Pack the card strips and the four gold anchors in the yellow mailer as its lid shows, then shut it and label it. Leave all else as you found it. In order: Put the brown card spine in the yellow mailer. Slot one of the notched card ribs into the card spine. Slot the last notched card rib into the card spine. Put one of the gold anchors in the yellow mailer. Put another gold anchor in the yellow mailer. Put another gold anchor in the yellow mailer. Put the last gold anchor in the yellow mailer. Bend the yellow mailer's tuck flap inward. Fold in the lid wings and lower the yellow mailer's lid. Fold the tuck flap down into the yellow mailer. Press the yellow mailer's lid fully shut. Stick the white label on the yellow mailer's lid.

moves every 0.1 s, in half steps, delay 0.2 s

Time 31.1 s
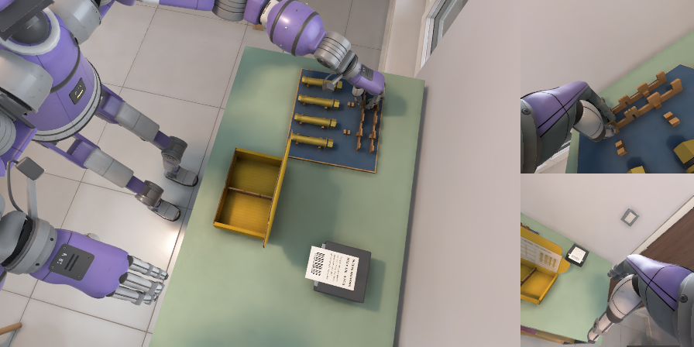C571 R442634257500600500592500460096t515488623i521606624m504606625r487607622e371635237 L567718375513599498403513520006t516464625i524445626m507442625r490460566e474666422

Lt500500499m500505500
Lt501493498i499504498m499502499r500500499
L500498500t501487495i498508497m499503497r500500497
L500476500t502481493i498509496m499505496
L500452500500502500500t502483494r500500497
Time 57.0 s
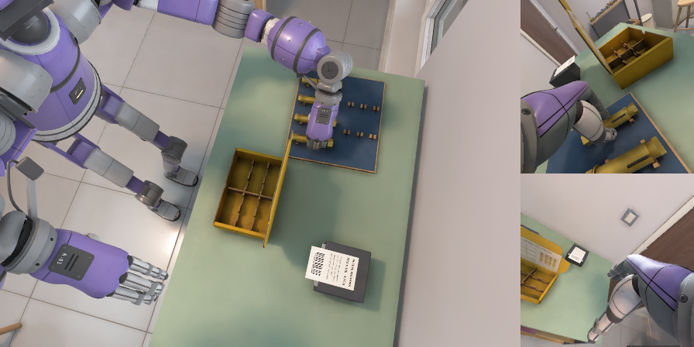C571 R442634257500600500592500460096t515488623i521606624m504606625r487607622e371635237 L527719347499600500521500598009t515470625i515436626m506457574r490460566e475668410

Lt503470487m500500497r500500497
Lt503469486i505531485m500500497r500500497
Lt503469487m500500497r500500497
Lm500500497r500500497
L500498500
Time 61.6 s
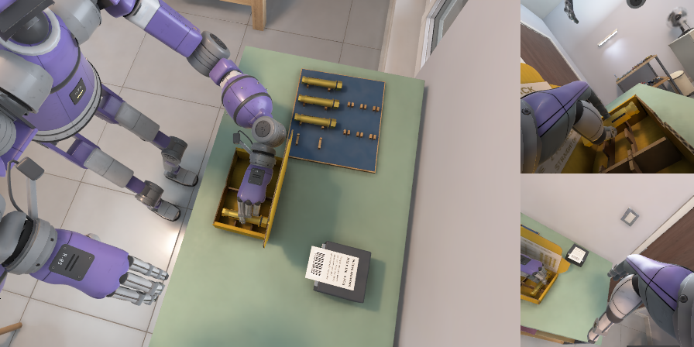C571 R442634257500600500592500460096t515488623i521606624m504606625r487607622e371635237 L481715292486581442521559578007t516469624i516438625m507455563r489457556e456692399

hold
L500502500
hold
hold
L500500500t501476491i504524490
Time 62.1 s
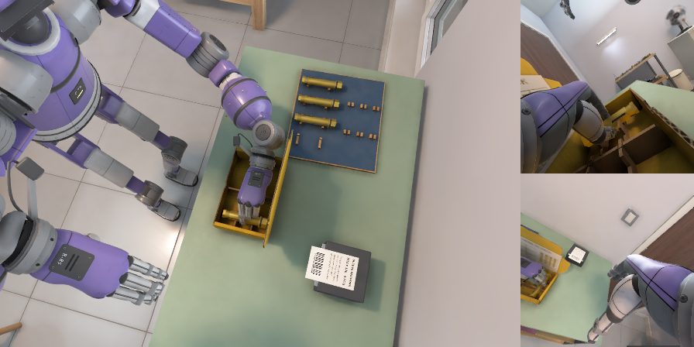C571 R442634257500600500592500460096t515488623i521606624m504606625r487607622e371635237 L481719292486581443521559578007t516469624i515438625m507455563r489457556e455693398

L500502500t500492498i501508498
Lt500501500i499500500
Lt501501500i499499500
Lt501501500i500498500
Lt501501500i500498500
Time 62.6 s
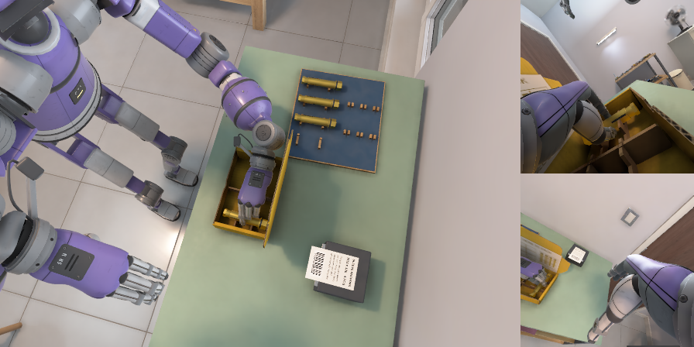C571 R442634257500600500592500460096t515488623i521606624m504606625r487607622e371635237 L481719291486581443521559578009t515470625i516437626m507455563r489457556e455693398

Lt500504499i499496499m500500502r500501502
Lm500502504r500501505
Lt499502500m500501507r501503506
L500498503i500499500m500500504r501502506
L501486507m500500502r501501505
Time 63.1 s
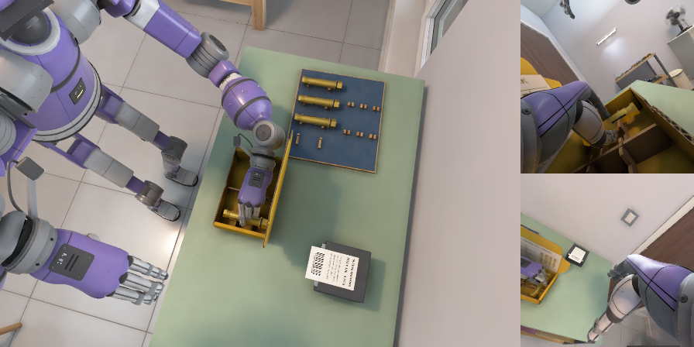C571 R442634257500600500592500460096t515488623i521606624m504606625r487607622e371635237 L481719292486581443521559578015t516475624i515433625m507457566r489458559e455693398

L503472513m500500502r500500504
L503454521
L502446530m500500502
L506446553503500500500m500500502
L510454576507500499500m499500502
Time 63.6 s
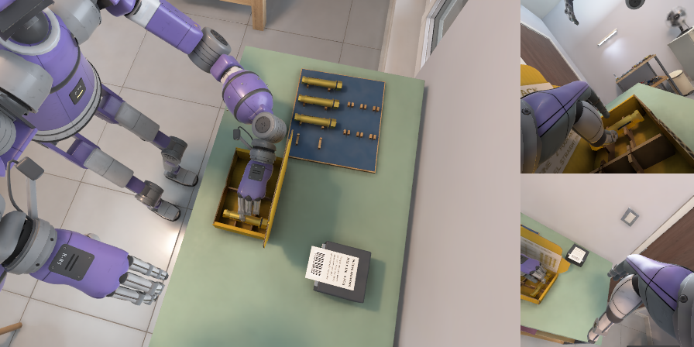C571 R442634257500600500592500460096t515488623i521606624m504606625r487607622e371635237 L482713295487581443521559578015t515475624i515432625m507457570r490460566e457692401

L516472595510500499500m499500502
L521486604511500498500m500500502
L521496606514500498500
L521496606514500498500m500499502e500468582
L521496604511500498500
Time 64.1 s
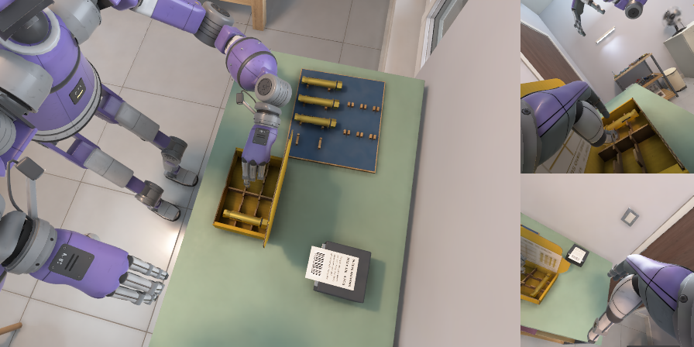C571 R442634257500600500592500460096t515488623i521606624m504606625r487607622e371635237 L485704317488585449522552583015t515475624i515432625m506457573r490460566e459688419

L522496602513500497500
L524496604514498498500
L531496600514498498500
L547496591516500497500
L568498576519500497500
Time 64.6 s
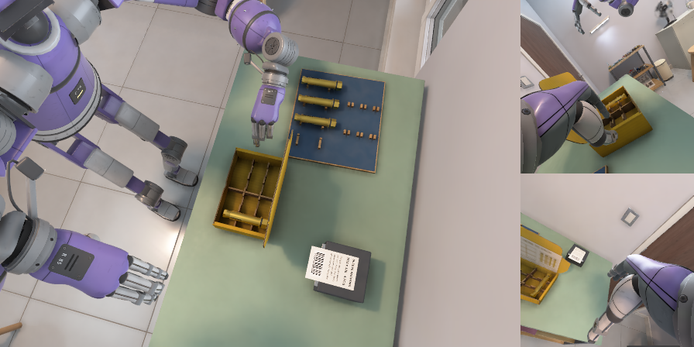C571 R442634257500600500592500460096t515488623i521606624m504606625r487607622e371635237 L491704344491591460521541588016t515475624i515432625m506456574r490460566e458679438

L589500550519498497500
L601500529519498497500
L605502512520500496500
L606504503522500494500
L595516503526498493500
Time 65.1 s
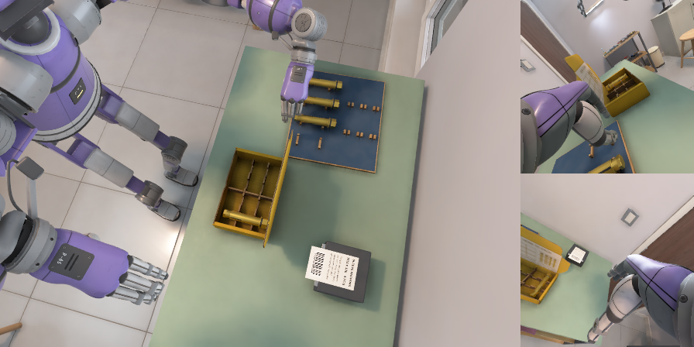C571 R442634257500600500592500460096t515488623i521606624m504606625r487607622e371635237 L512704360494596474522527594016t515475624i515432625m506456574r490460566e463672438

L572526504530496492500
L542530506529498494500
L518528506523498493500
L504518502515498495500
hold
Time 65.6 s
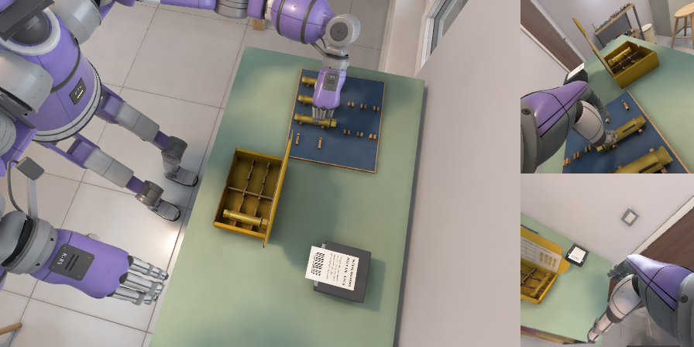C571 R442634257500600500592500460096t515488623i521606624m504606625r487607622e371635237 L530709362498600496522505598016t515475624i515432625m506456574r490460566e475664420

L500500500
hold
L500500500
hold
hold
L499502498
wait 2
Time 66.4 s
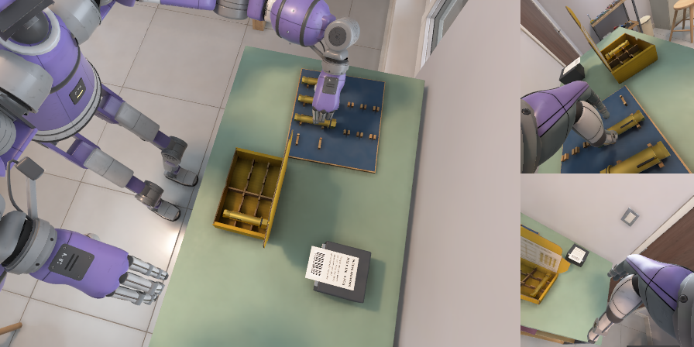C571 R442634257500600500592500460096t515488623i521606624m504606625r487607622e371635237 L531710362500600500521500598016t515475624i515432625m506456574r490460566e475664420

hold
L500512500
L500526500
L499532498
L500528500e499502498
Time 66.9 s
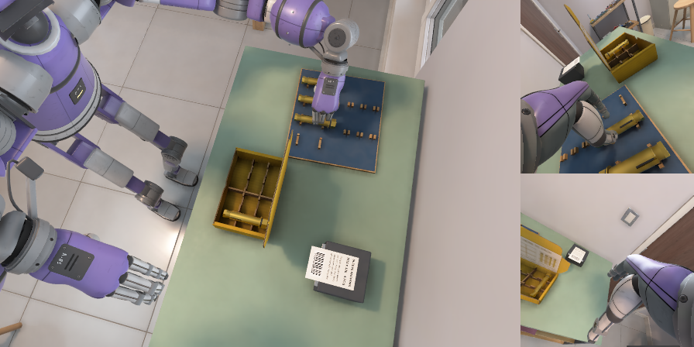C571 R442634257500600500592500460096t515488623i521606624m504606625r487607622e371635237 L531712362500600500521500598016t515475624i515432625m506456574r490460566e475665420

L500526500
L500524500
L499516498
hold
hold
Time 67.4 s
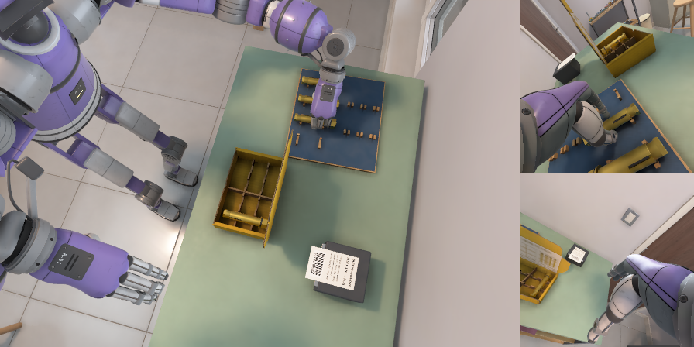C571 R442634257500600500592500460096t515488623i521606624m504606625r487607622e371635237 L530719362500600500521500598016t515475624i515432625m506456574r490460566e475666418

Lt500497500i500502500
Lt500495500i500504500
Lt500495500i500504500
Lt500495500i500504500
Lt500501500i500504500
L500500500t500499500i500501500
Lt501487496i502512496m500500498r500500499
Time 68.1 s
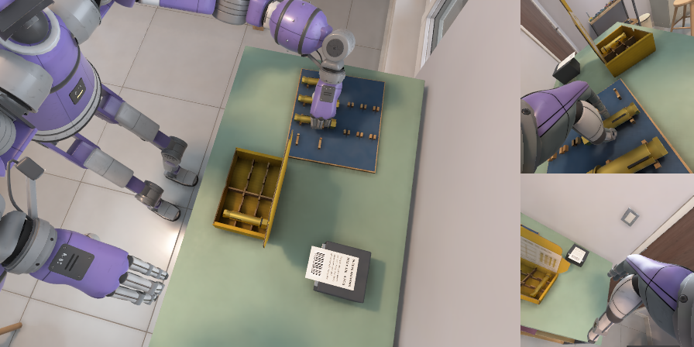C571 R442634257500600500592500460096t515488623i521606624m504606625r487607622e371635237 L530719362500600500521500598009t515470625i515435625m506456574r490460566e475667418

Lt503474491i504522491m500500497r500500497
Lt503467486i505529487m500500497
Lt503469486m500500497r500500497
Lm500500497r500500497
Li504529487m500500497
L500496500m500500497r500500497
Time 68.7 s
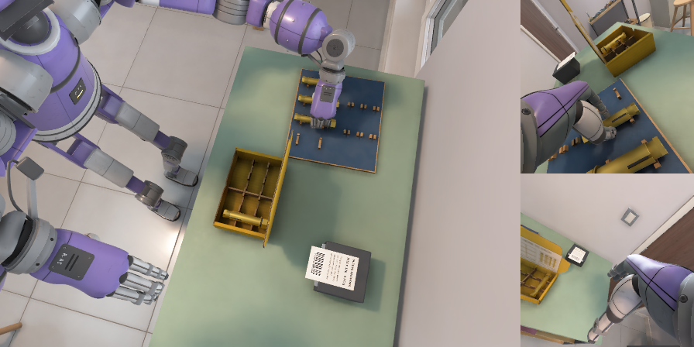C571 R442634257500600500592500460096t515488623i521606624m504606625r487607622e371635237 L530719362500600500521500598006t515468624i517437625m506456571r490460562e475667418

L500474500
L496446498500502500500t504470487m500500497r500499497
L477426491500504500500
L447426488502508499500i504530486m500500497r500499498
L415446494506506498500
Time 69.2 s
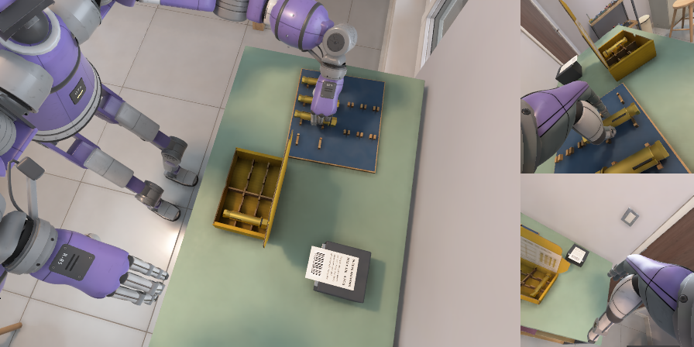C571 R442634257500600500592500460096t515488623i521606624m504606625r487607622e371635237 L530713362500600500521500598006t515467624i517437625m506456566r490459558e475665420

L393472505511504498500
L382490510514502498500i504530486m500499498r500499499
L382492501517500498500
L396496471521500497500e496498511
L411498437526500496500e518504460
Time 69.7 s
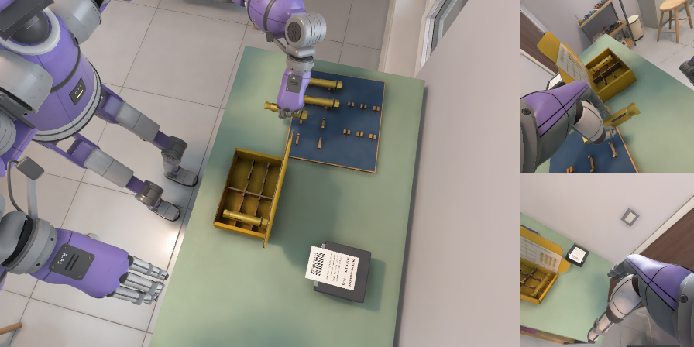C571 R442634257500600500592500460096t515488623i521606624m504606625r487607622e371635237 L506703362503600509525491596006t515467624i516437625m506455563r490458556e469665435

L436500405527500495500e535510409
L460502389526500493500
L476510381526500493500
L484514384526500493500
L493516403522500494500
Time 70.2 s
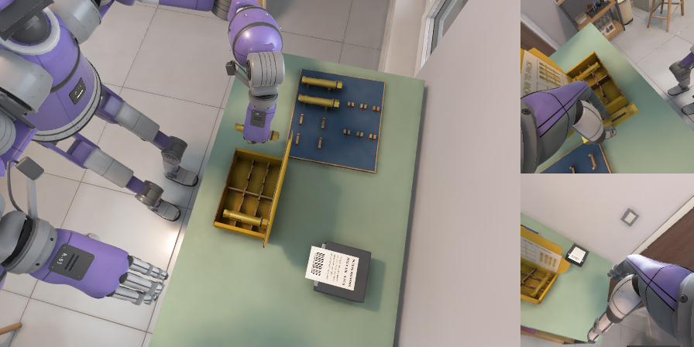C571 R442634257500600500592500460096t515488623i521606624m504606625r487607622e371635237 L488704343508595531524468592006t515467624i516437625m506455562r490458556e474667422

L497514426515500495500
L500510460
L501502486502500499500
hold
hold
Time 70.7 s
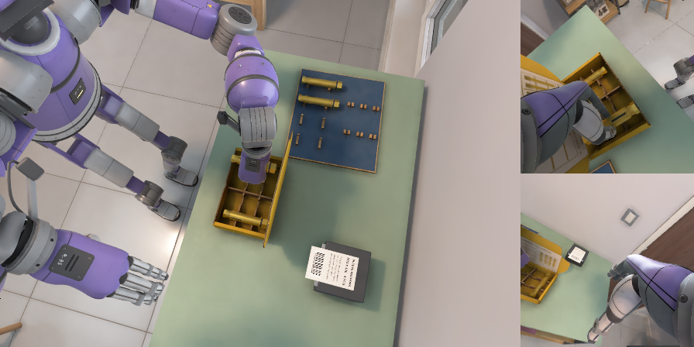C571 R442634257500600500592500460096t515488623i521606624m504606625r487607622e371635237 L487707324511589544522454586006t515467624i516437625m506455562r490458556e476666394

hold
hold
L509514498499502498500
L515530495499504498500
L513540497
L506534498
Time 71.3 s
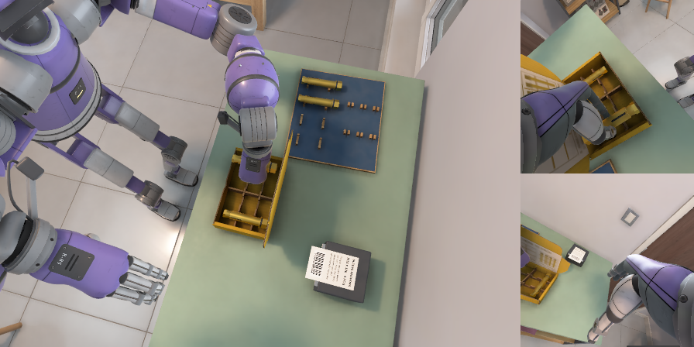C571 R442634257500600500592500460096t515488623i521606624m504606625r487607622e371635237 L488708324512589544522455586006t515467624i516437625m506455562r490458556e476666394

L502530499t505471488r500499500
L500522500
L500520500
L500518500
L500512500
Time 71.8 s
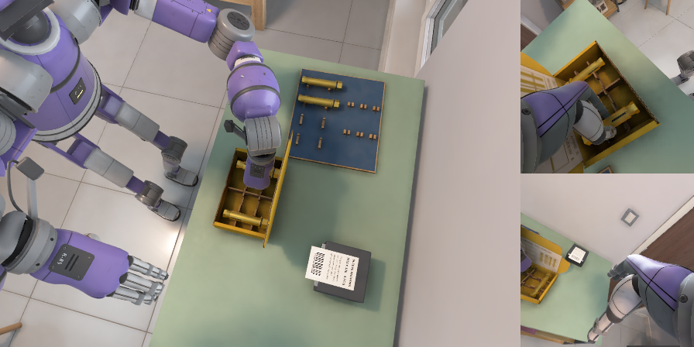C571 R442634257500600500592500460096t515488623i521606624m504606625r487607622e371635237 L490717324512589544523455586006t516467624i516437625m506455562r490457556e474669394

hold
hold
hold
hold
hold
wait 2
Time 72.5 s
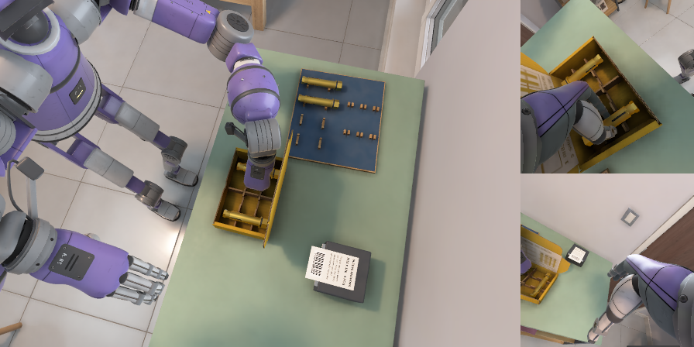C571 R442634257500600500592500460096t515488623i521606624m504606625r487607622e371635237 L490719324512589543523455586007t516468624i516437625m506455562r490457556e474670394

hold
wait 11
Lt502471488
hold
L500500500t502479492i504522491
L500502500t501494498i501507498
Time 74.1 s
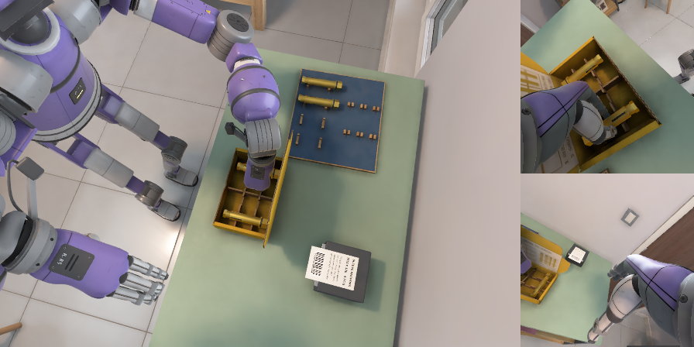C571 R442634257500600500592500460096t515488623i521606624m504606625r487607622e371635237 L490719324512589543523455586007t516468624i516437625m506455562r490457556e474670394

Lt500501500i499500500
Lt501501500i499499500
L500502500t501501500i500498500
Lt501501500i500497500
Lt501503500i500496500
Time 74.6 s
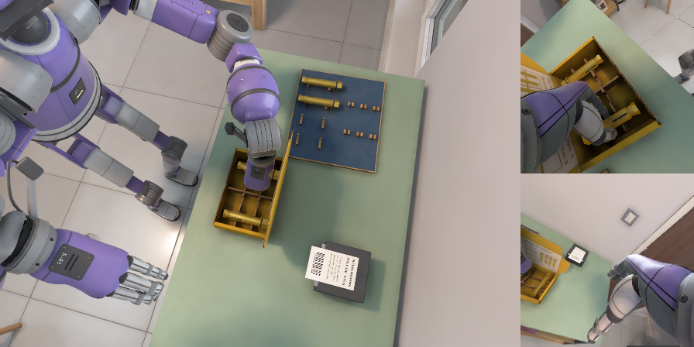C571 R442634257500600500592500460096t515488623i521606624m504606625r487607622e371635237 L490720324512589543523455586010t516470624i516435625m506455562r490457556e474670394

Li499498500
Lt500502500i500501500
Lt499502500i500501500m500501505r500502504
L499496498m500502507r500503506
L498484494t499501500m500502508r500503507
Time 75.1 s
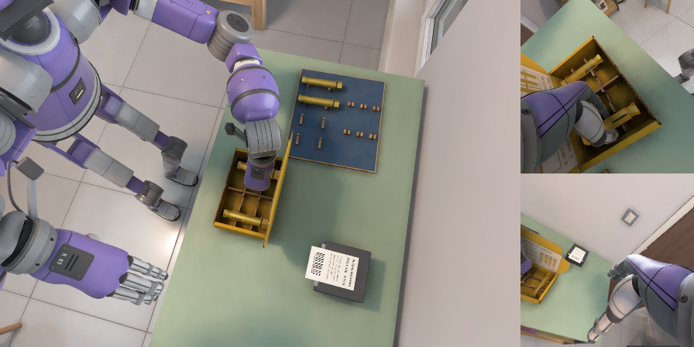C571 R442634257500600500592500460096t515488623i521606624m504606625r487607622e371635237 L490720324512589543523455586014t517473624i515433625m506455562r490457556e474670394

L496466490t499500500m500500505r500501506
L493450485i499499500m500499504
L491440492m500500502
L498442528494500502500m500500502r500500501
L506456569490498504500m500500502e513490582
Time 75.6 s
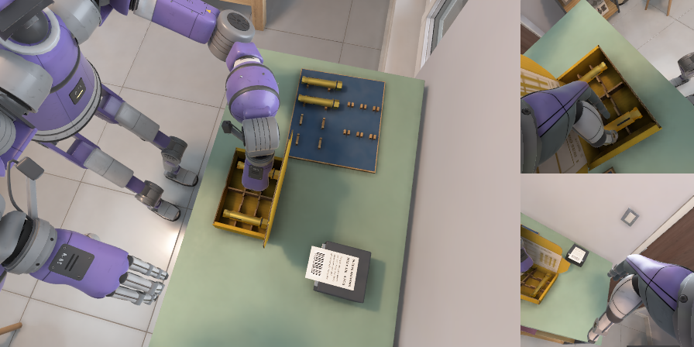C571 R442634257500600500592500460096t515488623i521606624m504606625r487607622e371635237 L489712322513589543523455586015t516474624i515432625m506457572r490460565e475668392

L514474599485498505500
L519488608485498505500
L527494611485498505500
L535496605485498505500
L554496596484498506500
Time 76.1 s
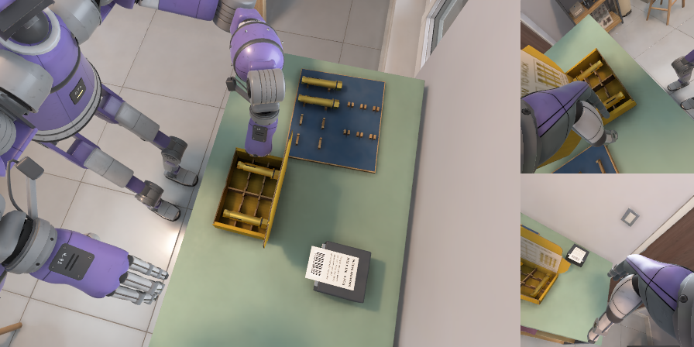C571 R442634257500600500592500460096t515488623i521606624m504606625r487607622e371635237 L491704341510594534523465591015t515474624i515432625m507457574r490460566e476666412

L572498583485498505500
L592500563487498503500
L600502546487498503500
L605502536487498503500
L604506534489498502500
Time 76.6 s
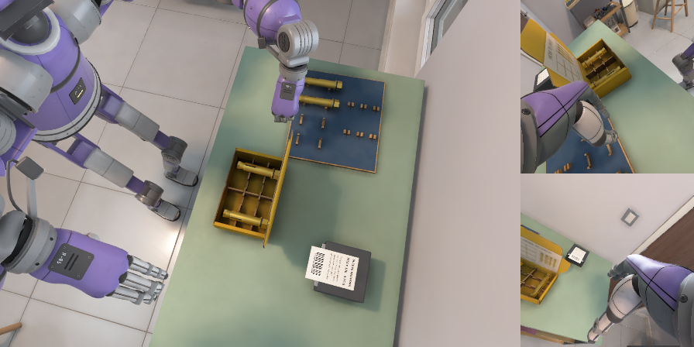C571 R442634257500600500592500460096t515488623i521606624m504606625r487607622e371635237 L509704362506598521523479595015t515474624i515432625m507457574r490460566e471664432

L596514544484498503500
L580522553481498503500
L551530556480498504500
L526530549483498502500
L508520528
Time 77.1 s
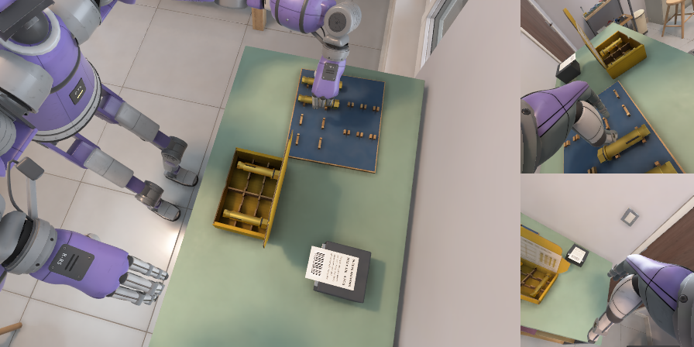C571 R442634257500600500592500460096t515488623i521606624m504606625r487607622e371635237 L532707373501600506522494597015t515474624i515432625m507457574r490460566e475661425

L501508510497500500500
hold
hold
L500514500
L500528500
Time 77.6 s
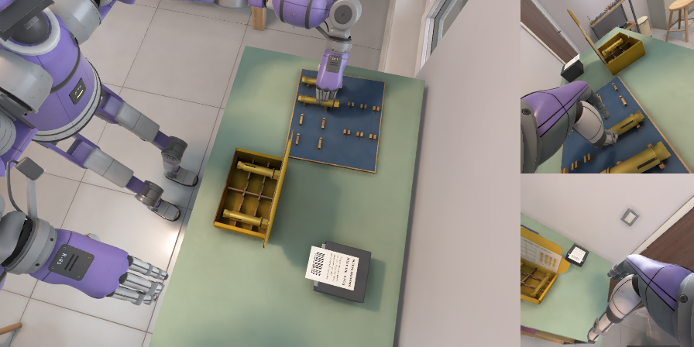C571 R442634257500600500592500460096t515488623i521606624m504606625r487607622e371635237 L534710378500600500521500598015t515474624i515432625m507457574r490460566e475662426

L497534500
L499530498
L500528500
L500524500
L500514500
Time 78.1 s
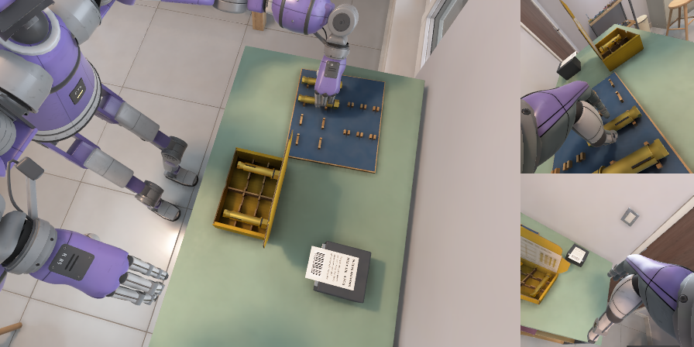C571 R442634257500600500592500460096t515488623i521606624m504606625r487607622e371635237 L534717377500600500521500598015t515474624i515432625m507457574r490460566e474664424

hold
L500500500
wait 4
L501500502
hold
hold
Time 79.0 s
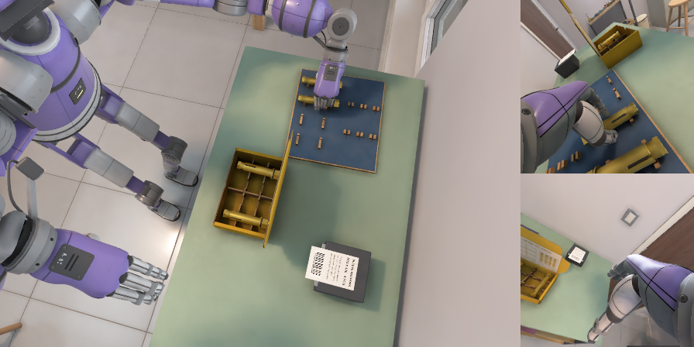C571 R442634257500600500592500460096t515488623i521606624m504606625r487607622e371635237 L534720378500600500521500598015t515474624i515432625m507457574r490460566e474665423

hold
Lt499495500i500505500
hold
Lt500496500i501506500
Lt500496500i500506500
Lt501495498i501507498
Lt502482494i503518493m500500497r500500498
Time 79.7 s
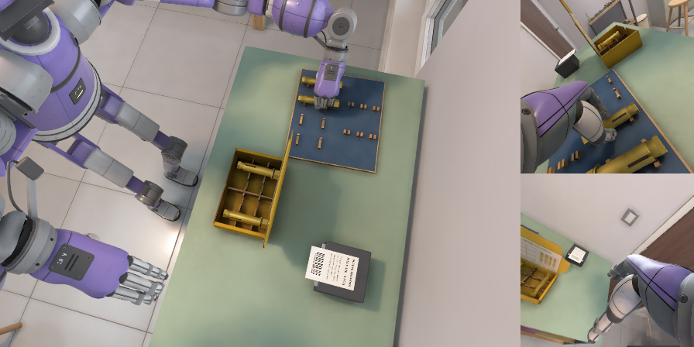C571 R442634257500600500592500460096t515488623i521606624m504606625r487607622e371635237 L534719378500600500521500598010t515471624i515435626m507457574r490460566e474665423

Lt503471488i505527487r500500497
Lt504469487i506529487m500500497
Lt504469487i505529487m500500497r500500497
Lm500500497r500500497
Li506529486m500500497
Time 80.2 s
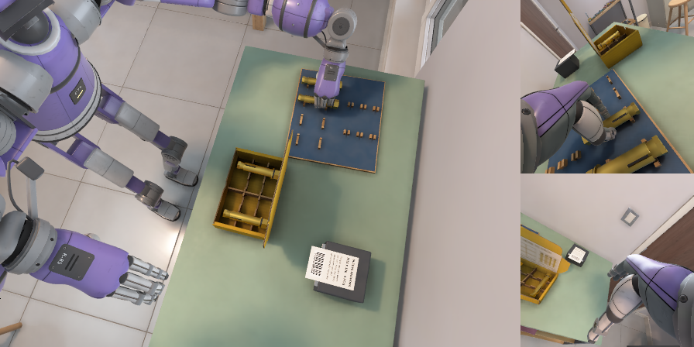C571 R442634257500600500592500460096t515488623i521606624m504606625r487607622e371635237 L534720378500600500521500598007t515469624i515439625m507457571r490460563e474665423

Lm500500497r500500497
L500486500
L500462500m500500497r500499497
L491440489e502478524
L473426475500504500500m500500497
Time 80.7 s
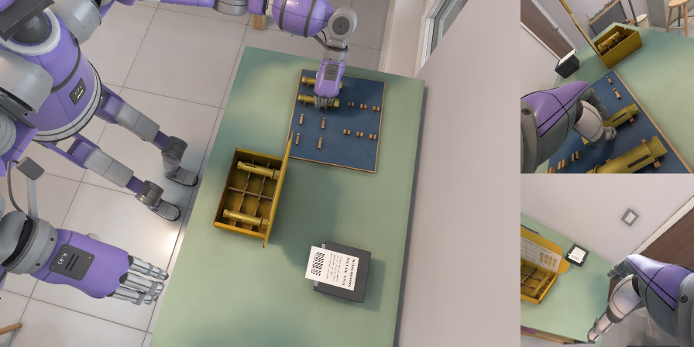C571 R442634257500600500592500460096t515488623i521606624m504606625r487607622e371635237 L534718378500600500521500598006t515469624i515438625m507456567r490460559e474665424

L445436463503506500500m500499498r500499499
L419458462504506499500
L399480466506504500500
L394488472507502499500m500499499r500499499
L390492468509500498500
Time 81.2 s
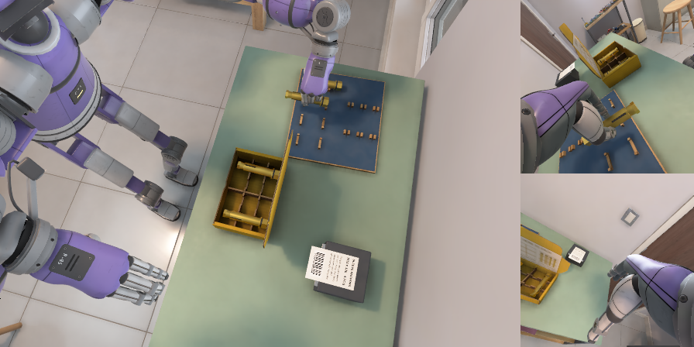C571 R442634257500600500592500460096t515488623i521606624m504606625r487607622e371635237 L521704371501600503525497597007t515469624i515438625m507455563r490458556e472663432

L397494460509500498500
L406496441510500499500
L423496421514500498500
L444498405516500497500
L458500393516500497500
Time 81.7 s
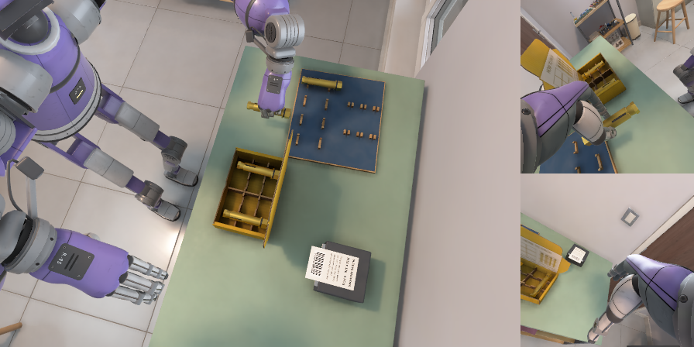C571 R442634257500600500592500460096t515488623i521606624m504606625r487607622e371635237 L495703360503599511525488596007t515469624i515438625m507455562r490457556e466665440

L468502390514502498500
L474502388513502497500
L478504389510500496500
L482506391507500496500
L482510391506500498500e505490390
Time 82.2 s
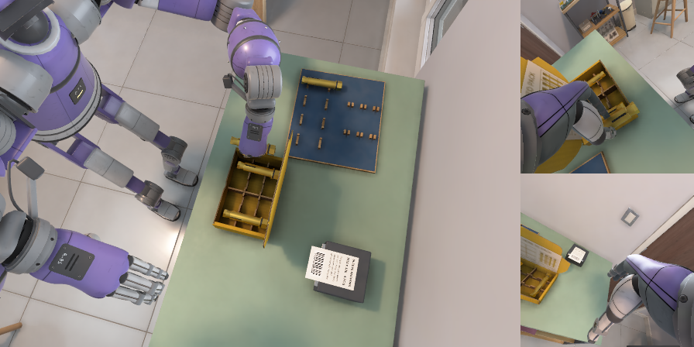C571 R442634257500600500592500460096t515488623i521606624m504606625r487607622e371635237 L486704333506597525525474593007t515469624i515438625m507455562r490457556e474669415

L484510392506500498500
L487508403506500498500
L489506423
L492504448502500499500
L496500477
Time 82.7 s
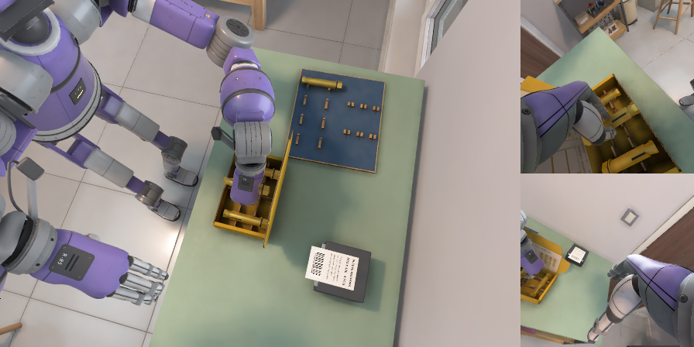C571 R442634257500600500592500460096t515488623i521606624m504606625r487607622e371635237 L482706307508595532524468591007t515469624i515438625m507455562r490457556e474667386

hold
hold
hold
L510512496499502498500
L519526494499502496500
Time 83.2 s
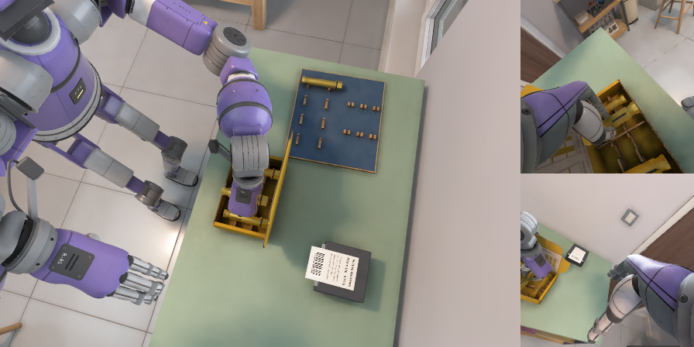C571 R442634257500600500592500460096t515488623i521606624m504606625r487607622e371635237 L481707302508594532524467591007t515469624i515438625m507455562r490457556e473666379

L515534495
L507532499
L502528499
L500522500
L500520500
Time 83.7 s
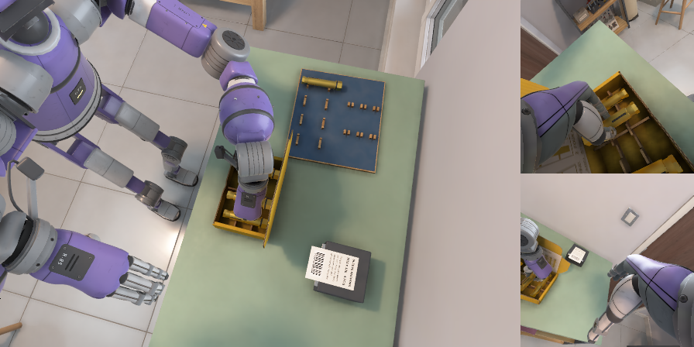C571 R442634257500600500592500460096t515488623i521606624m504606625r487607622e371635237 L484714301510594531524467591007t515469624i515438625m507455562r490457556e472667379

L500518500
hold
L499502498
hold
hold
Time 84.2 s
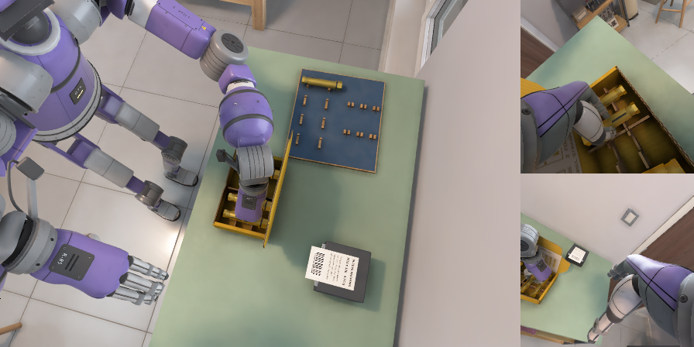C571 R442634257500600500592500460096t515488623i521606624m504606625r487607622e371635237 L484718301510594531524467591007t515469624i515438625m507455562r490457556e470670379

L500500500t502477492i504523491
L500502500t500492498i501508498
Lt500501500i500499500
Lt500501500i500499500
Lt500502500i500499500
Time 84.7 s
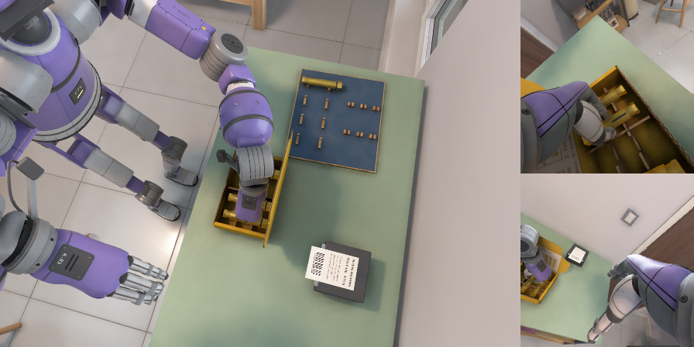C571 R442634257500600500592500460096t515488623i521606624m504606625r487607622e371635237 L484719301510594531524467591008t515469624i515437626m507455562r490457556e470670379

Lt500503500i500499500
Lt500504500i500498499
Li500498499
Lt500504500i500497499
L500498500t501504500
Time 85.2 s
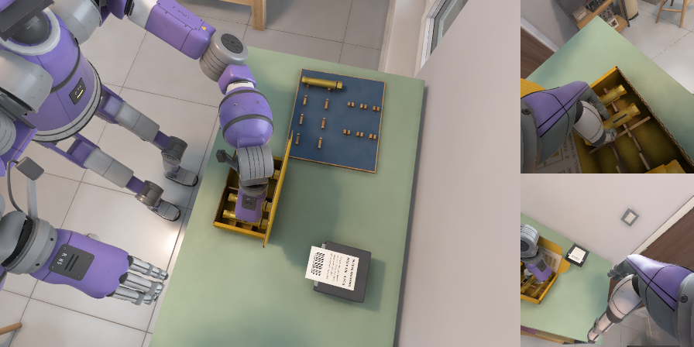C571 R442634257500600500592500460096t515488623i521606624m504606625r487607622e371635237 L484718301510595531524467591012t515471624i515435625m507455562r490457556e470670379

L499486498t501505500
L496470493t500502500i500497501
L494452490t500499500m500500501r500500501
L492442497t500499501i500500501m500501505r500501505
L499446533497500500500i500501500m500502507r500503506
